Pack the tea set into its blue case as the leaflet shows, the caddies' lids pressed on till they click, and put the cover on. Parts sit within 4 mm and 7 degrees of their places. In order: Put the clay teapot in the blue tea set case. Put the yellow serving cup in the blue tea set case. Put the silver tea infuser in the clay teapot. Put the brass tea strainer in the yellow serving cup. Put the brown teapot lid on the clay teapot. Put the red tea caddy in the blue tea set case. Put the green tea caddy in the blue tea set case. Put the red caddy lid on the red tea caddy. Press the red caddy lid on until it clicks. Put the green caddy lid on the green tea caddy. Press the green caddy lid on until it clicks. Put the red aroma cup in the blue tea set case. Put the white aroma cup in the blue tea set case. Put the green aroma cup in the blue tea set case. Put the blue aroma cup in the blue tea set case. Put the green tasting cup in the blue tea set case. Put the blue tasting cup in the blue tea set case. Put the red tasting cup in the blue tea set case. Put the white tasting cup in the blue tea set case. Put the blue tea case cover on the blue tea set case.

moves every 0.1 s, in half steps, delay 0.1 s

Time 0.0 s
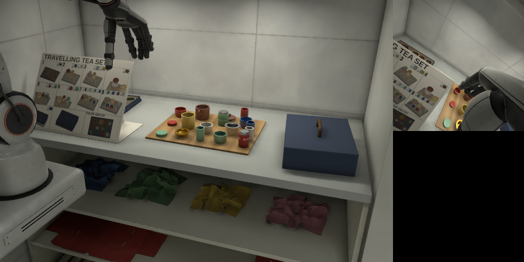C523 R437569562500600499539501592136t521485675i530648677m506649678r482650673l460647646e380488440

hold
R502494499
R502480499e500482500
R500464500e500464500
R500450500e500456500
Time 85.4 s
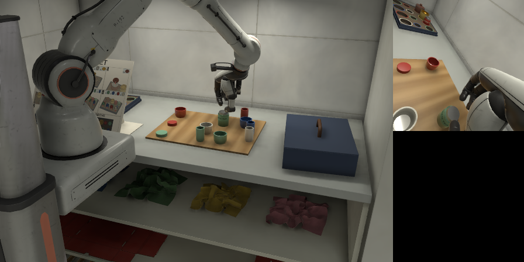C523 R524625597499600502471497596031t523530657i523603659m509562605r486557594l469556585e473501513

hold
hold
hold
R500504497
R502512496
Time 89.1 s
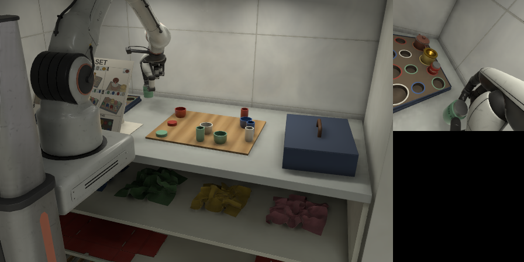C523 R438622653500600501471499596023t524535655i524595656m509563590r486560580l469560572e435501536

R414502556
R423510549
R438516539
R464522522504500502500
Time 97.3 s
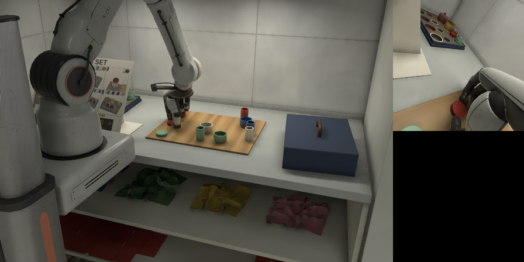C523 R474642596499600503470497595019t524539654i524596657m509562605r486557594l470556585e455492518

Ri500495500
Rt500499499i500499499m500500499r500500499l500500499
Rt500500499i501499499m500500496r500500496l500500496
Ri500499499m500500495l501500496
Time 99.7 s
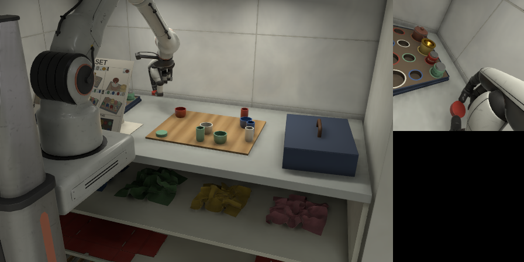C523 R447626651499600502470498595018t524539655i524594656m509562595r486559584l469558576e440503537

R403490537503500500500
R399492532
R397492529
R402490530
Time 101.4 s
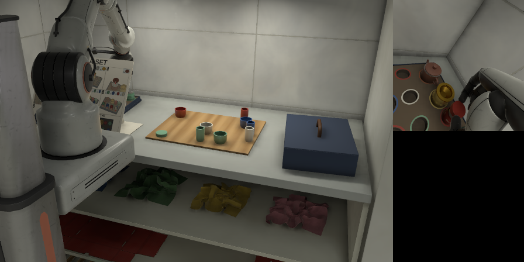C523 R408626667499600503470497595018t524539655i524594656m509562595r486559584l469558576e421511545

R503496497
hold
Rt501503499i500498500m500501499
R502498499
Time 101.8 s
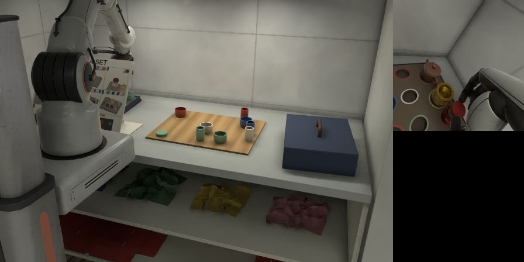C523 R408626667499600503470497595018t524539655i524594656m509562595r486559584l469558576e421511545

R503504500
R504510502
R503514500
R502514499
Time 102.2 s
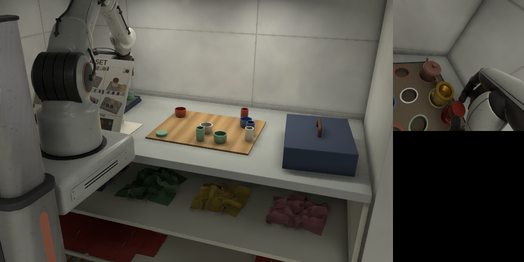C523 R408628668499600502470498595018t525539654i524594657m509563594r486559584l469558576e421513546

R500512497
R500508497t500502499
R500504497t500501500i500499500
Rt500499500i500501500
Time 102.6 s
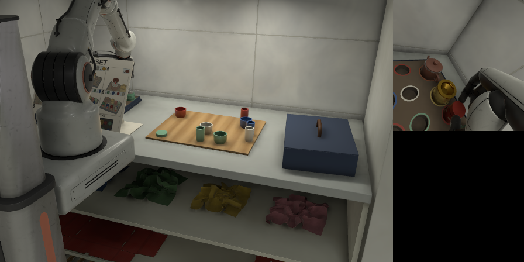C523 R408631668499600503470497595019t525539654i524594657m509563594r486559584l469558576e421514547

Rt500498500i500502500
Rt500498500i500502500
Rt500497500i500503500
Rt499497500i499503500
Rm500499505r500499503l500498503
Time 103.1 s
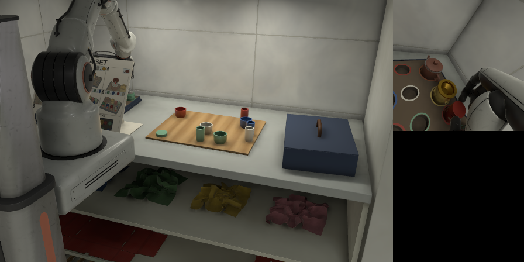C523 R408631668499600503470497595023t524536654i524598657m509563594r486559584l469558576e421514547

Rm500499508l501497504
Rt500499500m500500508l501497504
R502494499m500500506r500500503l501499503
R500480497l501500503
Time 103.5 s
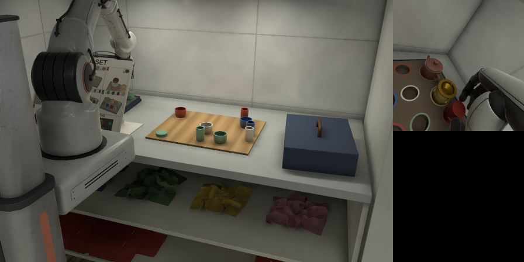C523 R408630668499600503470497595026t524534654i523599657m509562603r486558588l470554581e421514547

R499468496r500500503
R499476496i500500499m500500501r500500503l500501502
R499492496r500500503
Rl500501502
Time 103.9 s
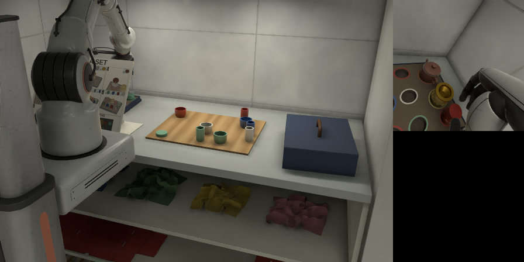C523 R408626668499600503470497595026t524534654i524599656m509562605r486558592l470555584e421512546

Rr500499502
Rt500504500i500498500
Rt501510500i501492500
Rt500512500i501489500
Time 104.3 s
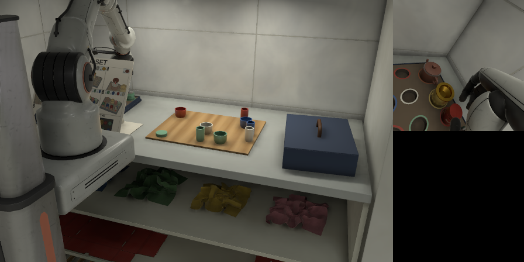C523 R408626668499600503470497595017t524540654i524594656m509562605r486557594l470556585e421512546

Rt500503500i500496500
Rt500499499i500500499m500500498r500500498l501500498
Rt500495500i500498500m500500501r499500500l501500500
Rt500501500i500496500m500500501r500500501
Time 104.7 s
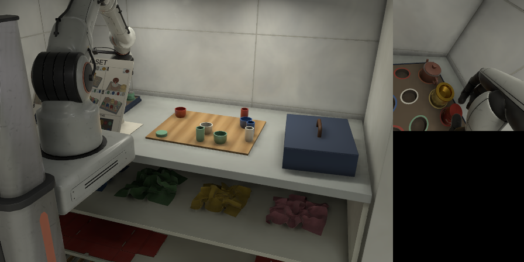C523 R408626668499600503470497595014t524541654i525591656m509562604r486557593l470556584e421512546

Rt500504501i500496501r500500501l500500501
Rt500506500i500496500
hold
Rt500500499i500498499m500500499r500500499l500500499
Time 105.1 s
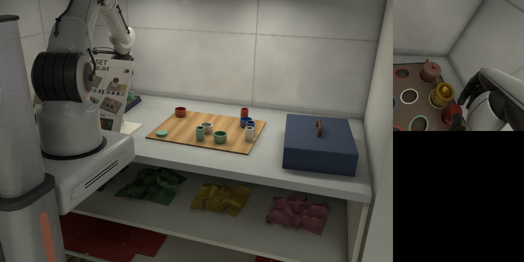C523 R408626668499600503470497595007t524546654i525586657m509562605r486557594l470555585e421512546

Rt500501499i500497499m500500496r500500496l501500496
Rt500501500i500499500m500500501r500500501l501500500
Rt500501500i500498500m500500501r500500501l501500500
Rt500501501i500501501m500500502r500500502l500500502
hold
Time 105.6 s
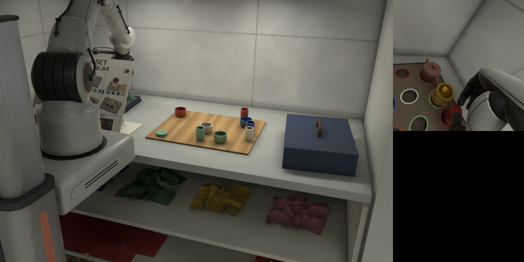C523 R408626668499600503470497595005t524547655i525586657m509561605r486557594l470555584e421512546

Ri500501500
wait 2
R502502499
R502506499
R502506499
R500504497
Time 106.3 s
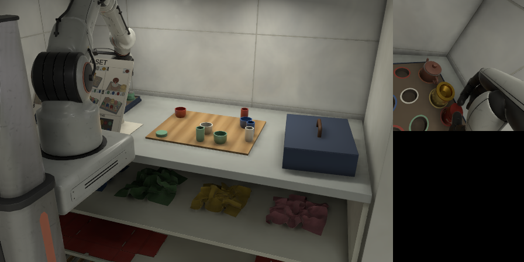C523 R408628668499600503470497595005t524547655i525586656m509561605r486557594l470555584e421512546

R502504496
R502506496
R500508497
R500510497
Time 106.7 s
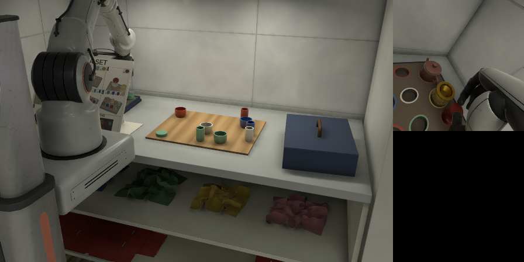C523 R408628668499600503470497595005t524547654i525586656m509562605r486557594l470555584e421513546

hold
R502512496
R502514496i499501501
R502516496
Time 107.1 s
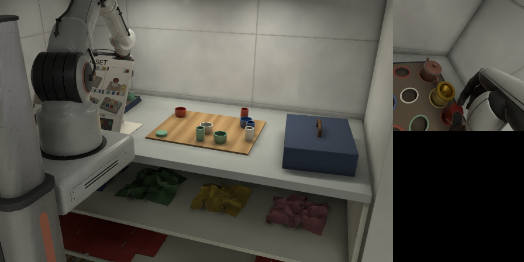C523 R408628668499600503470497595005t524547654i525586656m509562605r486557594l470555584e421513546

Ri499501502
R502514496t501498501i499503502
R502506496i499504502
R502496496t500496502i498506502
R502490496t500495502i498507502
R500486497i498506502
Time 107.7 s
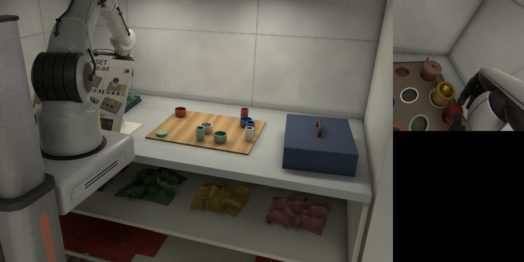C523 R408628668499600503470497595011t524544655i524591657m509562605r486557594l470555584e421512546

R500488497t500499500i500501500
R500492497t500501499i500498499
hold
hold
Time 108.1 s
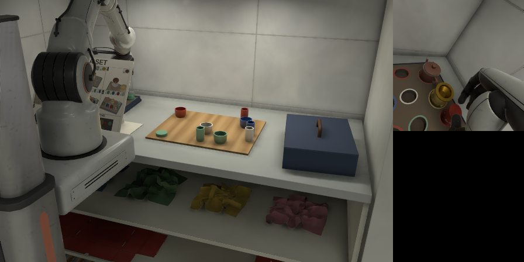C523 R408626668499600503470497595012t524543655i524591657m509562605r486557594l470555584e421512546

R502478496i500499499
R504458492t500497500i500502499
R515442477t499491500i499508499
R529440460500498500500t499489501i499511501
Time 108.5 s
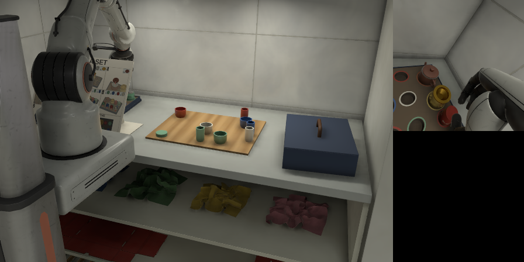C523 R410617665499600503470497595020t524538655i524596656m509562605r486557594l470555584e421507542

R549446440500496500500i499508501
R566462426498496501500
R575476418498496501500
R578484416497494500500
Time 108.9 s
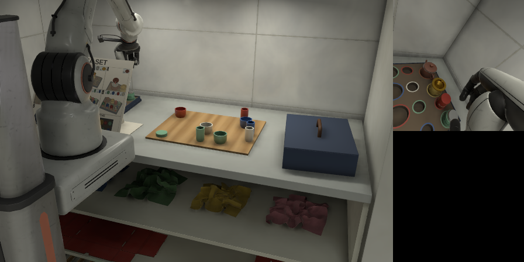C523 R422610652499600504468496595029t523532656i523602657m509562605r486557594l470555584e427494531

R577494414497492500500
R576498413497494500500
R571500407496494501500
R564502405496494501500
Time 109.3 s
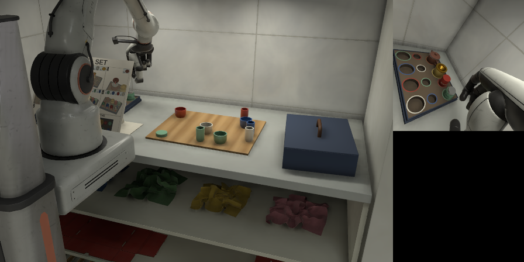C523 R437609633499600504464496593029t523532656i523602657m509562605r486557594l470555584e433486520

R558506401497494500500
R554508397497494500500
R552510397
R549514396496496501500
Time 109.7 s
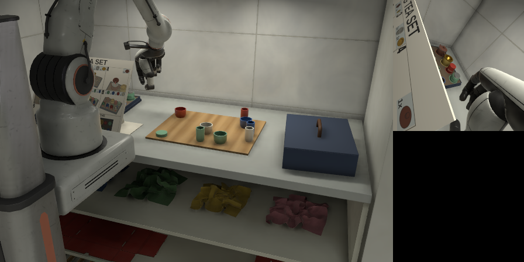C523 R449610612499600505460495592029t523532656i523602657m509562605r486557594l470555584e436480509

R545518395496494501500
R542522397
R542530397496496498500
R540540401496496498500
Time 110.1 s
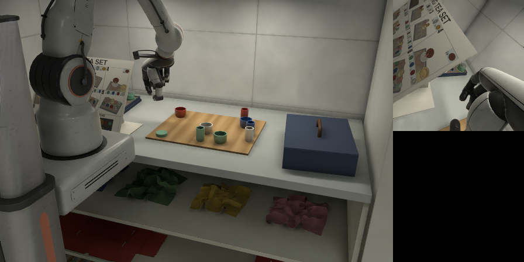C523 R459616587499600504457496590029t523532656i523602657m509562605r486557594l470555584e439477500

R538554408497496500500
R532564420496496501500
R524568441
R517568462497498500500
